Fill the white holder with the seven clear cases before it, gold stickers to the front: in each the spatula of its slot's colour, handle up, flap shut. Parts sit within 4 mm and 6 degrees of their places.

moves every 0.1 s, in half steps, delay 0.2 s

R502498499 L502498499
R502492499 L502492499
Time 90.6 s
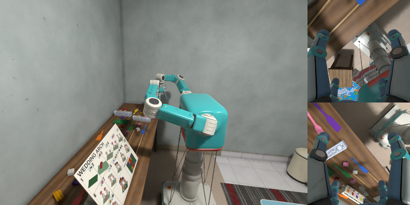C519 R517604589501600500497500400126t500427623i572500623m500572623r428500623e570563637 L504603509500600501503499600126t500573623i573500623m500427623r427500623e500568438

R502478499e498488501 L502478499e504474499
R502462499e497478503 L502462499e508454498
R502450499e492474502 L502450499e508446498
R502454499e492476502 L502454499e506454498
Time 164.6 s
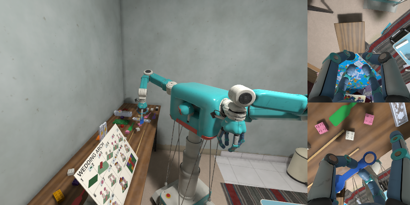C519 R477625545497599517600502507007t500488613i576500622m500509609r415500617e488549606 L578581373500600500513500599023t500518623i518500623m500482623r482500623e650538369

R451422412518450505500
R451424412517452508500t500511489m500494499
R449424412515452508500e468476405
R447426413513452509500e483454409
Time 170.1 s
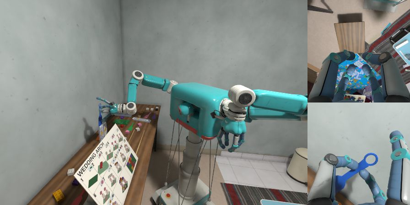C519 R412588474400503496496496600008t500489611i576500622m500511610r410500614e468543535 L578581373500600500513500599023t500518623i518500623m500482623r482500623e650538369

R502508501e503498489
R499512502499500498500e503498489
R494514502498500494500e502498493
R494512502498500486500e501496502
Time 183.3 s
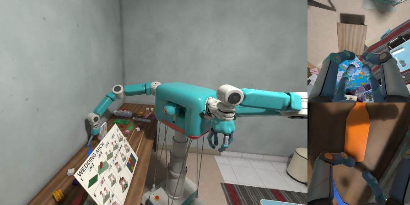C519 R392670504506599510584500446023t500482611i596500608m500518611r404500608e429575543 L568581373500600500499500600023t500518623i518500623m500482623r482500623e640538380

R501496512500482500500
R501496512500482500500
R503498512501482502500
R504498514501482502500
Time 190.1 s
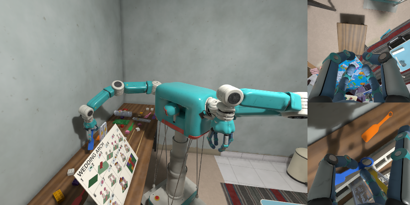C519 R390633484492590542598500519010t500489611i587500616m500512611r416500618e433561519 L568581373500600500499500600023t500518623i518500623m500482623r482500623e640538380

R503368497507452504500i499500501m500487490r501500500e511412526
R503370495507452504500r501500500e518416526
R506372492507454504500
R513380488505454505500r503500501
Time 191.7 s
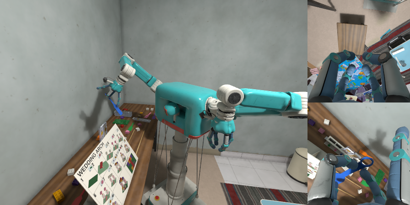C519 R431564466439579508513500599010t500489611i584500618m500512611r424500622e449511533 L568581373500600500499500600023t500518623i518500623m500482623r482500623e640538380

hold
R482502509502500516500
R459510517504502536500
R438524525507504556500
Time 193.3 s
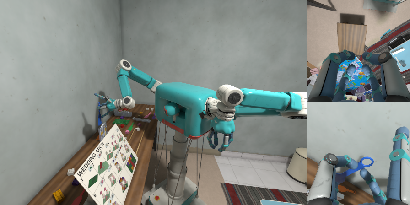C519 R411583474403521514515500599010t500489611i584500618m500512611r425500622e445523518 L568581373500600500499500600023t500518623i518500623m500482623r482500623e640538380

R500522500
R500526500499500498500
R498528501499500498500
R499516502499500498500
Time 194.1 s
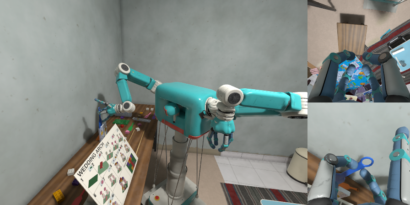C519 R411592474404523514515500599010t500489611i584500618m500512611r425500622e443528515 L568581373500600500499500600023t500518623i518500623m500482623r482500623e640538380

R498540501498500492500t500508494m500488491
R498548501497500482500t500507495m500489492
R498544501497500474500
R499542502496500470500m500490493
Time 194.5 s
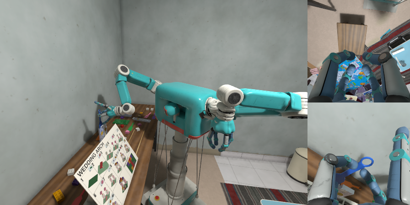C519 R411598474405527514515500599010t500489611i584500618m500512611r425500622e442531514 L568581373500600500499500600023t500518623i518500623m500482623r482500623e640538380

R501542502495498466500
R498542501495498466500t500506495
R498540501495500466500
R499538502495500468500
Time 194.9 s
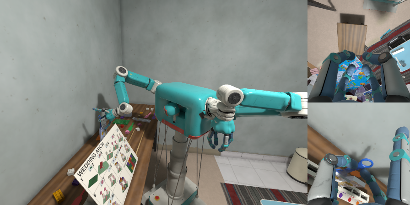C519 R410609474414549513514500599010t500489611i584500618m500512611r425500622e439535519 L568581373500600500499500600023t500518623i518500623m500482623r482500623e640538380

R500532500495500472500t500506496e491508519
R500520500497500482500
hold
hold
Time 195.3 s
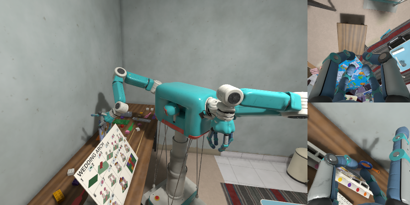C519 R410617474427567511515500599010t500489611i584500618m500512611r425500622e436537524 L568581373500600500499500600023t500518623i518500623m500482623r482500623e640538380

hold
Rt500503498m500495497
Rt500500499i501500500m500499500
Rt500498500m500502500
Rt500497500m500503500
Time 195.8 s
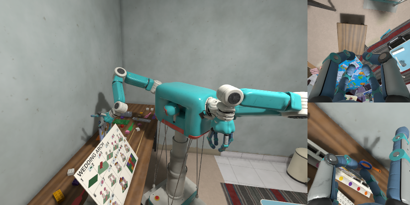C519 R410618474428568511515500599010t500488612i584500618m500512611r425500622e436537525 L568581373500600500499500600023t500518623i518500623m500482623r482500623e640538380

Rt500495500m500505500
Ri503500498r495500498
hold
Ri507500495r489500494
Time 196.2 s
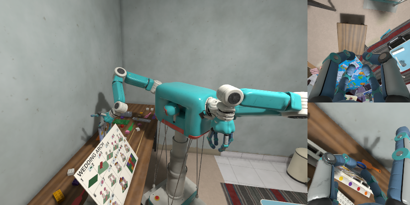C519 R410618474428568511515500599017t500485611i584500618m500515611r424500622e436537525 L568581373500600500499500600023t500518623i518500623m500482623r482500623e640538380

R504498501500500494500i508500494r487500491
R509496502497500482500i507500494r488500492
R513494501496498472500i506500495r490500492
R515494502495498466500r493500495
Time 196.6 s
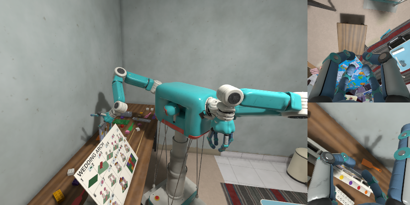C519 R411618474430571511514499599020t500483611i591500613m500517611r413500616e436537525 L568581373500600500499500600023t500518623i518500623m500482623r482500623e640538380

R516496500495498466500
R516500500496498470500r497500497
R510508499497498480500
R502518501497500490500i501500499
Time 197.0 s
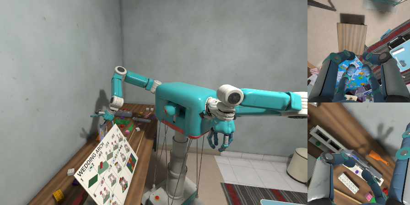C519 R414618474449586507513500599021t500483611i595500610m500517611r405500610e435536532 L568581373500600500499500600023t500518623i518500623m500482623r482500623e640538380

R492516502
R484504502
R482496503
R481492505
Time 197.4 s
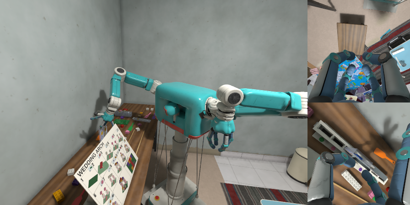C519 R414621474455589506513500599021t500483611i595500610m500517611r404500608e434538534 L568581373500600500499500600023t500518623i518500623m500482623r482500623e640538380

R480494503i502500498
R478498504
R480502503
R482500503
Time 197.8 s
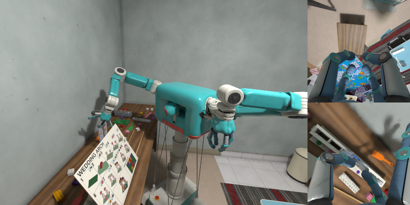C519 R410620474455589506513500599020t500483611i595500610m500516611r404500608e433539536 L568581373500600500499500600023t500518623i518500623m500482623r482500623e640538380

R488500503
R492504502
R496508501
R500508500
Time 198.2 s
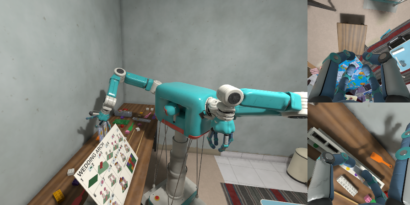C519 R406621475455589506513500599020t500483611i595500610m500517611r404500608e433540536 L568581373500600500499500600023t500518623i518500623m500482623r482500623e640538380

R500508500
hold
R502504501
Rm500502502
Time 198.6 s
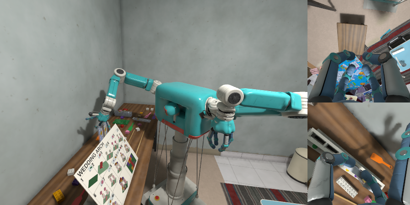C519 R406622475455589506513500599019t500483611i595500610m500516610r404500608e433540536 L568581373500600500499500600023t500518623i518500623m500482623r482500623e640538380

hold
R506504500t500498500m500504503
R515502500m500505503
R516490500
R510470499
R506452500m500501500e510470506
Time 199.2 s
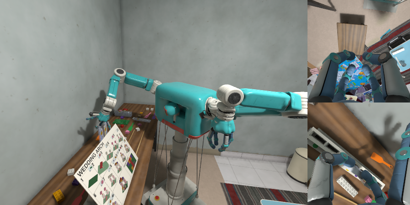C519 R407622475455589506513500599021t500482611i595500610m500517610r404500608e433540536 L568581373500600500499500600023t500518623i518500623m500482623r482500623e640538380

R504446501m500499499e510470508
R502460501
R502480499
hold
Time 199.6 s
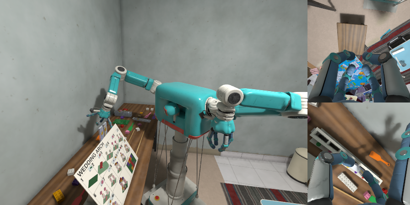C519 R408614474455589506513500599025t500481611i595500610m500520612r404500608e434535537 L568581373500600500499500600023t500518623i518500623m500482623r482500623e640538380

hold
R501498502
hold
hold
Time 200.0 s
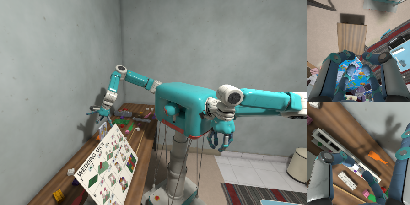C519 R409612474455589506513500599025t500481611i595500610m500519611r404500608e435534538 L568581373500600500499500600023t500518623i518500623m500482623r482500623e640538380

R501498502
R501498502
hold
hold
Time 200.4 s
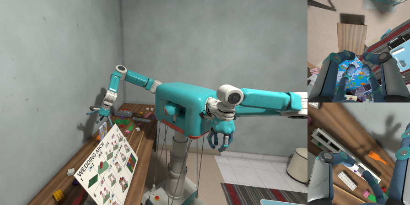C519 R408612474455589506513500599025t500481611i595500610m500519611r404500608e435535538 L568581373500600500499500600023t500518623i518500623m500482623r482500623e640538380

hold
Rt500497503m500503503
Rt500484511m500516511
Rt500466514m500537514
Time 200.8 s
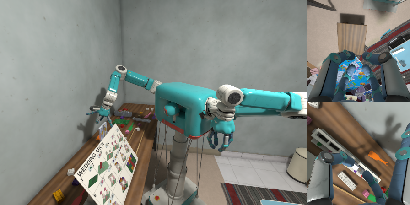C519 R408612474455589506513500599025t500481611i595500610m500519611r404500608e435535538 L568581373500600500499500600023t500518623i518500623m500482623r482500623e640538380

Rt500453509m500546509
Rt500462503m500540502
Rt500476498
hold
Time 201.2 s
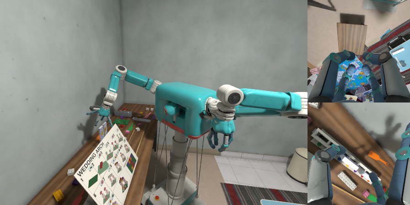C519 R408612474455589506513500599084t500451625i595500610m500548626r404500608e435535538 L568581373500600500499500600023t500518623i518500623m500482623r482500623e640538380

hold
hold
hold
R510494522499496496500t500502500i501500499m500499500
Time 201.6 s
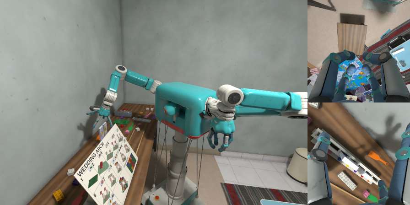C519 R408612474455589506513500599126t500428624i595500610m500572624r404500608e435535538 L568581373500600500499500600023t500518623i518500623m500482623r482500623e640538380

R521488548500492492500t500510500m500491500
R533482576501490487500t500512500m500489500
R540480593500486485500t500511499m500490499
R538486600500484484500t500508499m500491499
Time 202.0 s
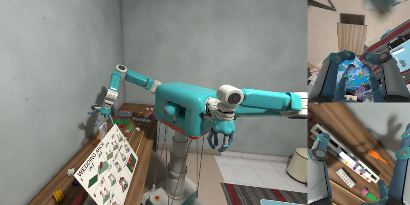C519 R410611479457590504510500599126t500430624i595500610m500570624r404500608e435534544 L568581373500600500499500600023t500518623i518500623m500482623r482500623e640538380

R529498600499484482500t500506499m500490499e526504611
R514518596501486481500t500505500m500489500
R499536589503486481500t500505500m500488500
R485556583504484482500t500506500m500488500
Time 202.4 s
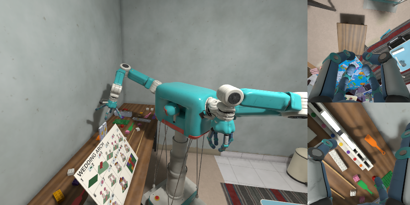C519 R418609500469595500499500600100t500443623i594500610m500557623r404500608e439533568 L568581373500600500499500600023t500518623i518500623m500482623r482500623e640538380

R474570578504484482500t500507500m500488500
R467578575504484482500t500508500m500488500
R464580574504484482500t500508500m500495500
R464580572504484482500t500508500m500495500
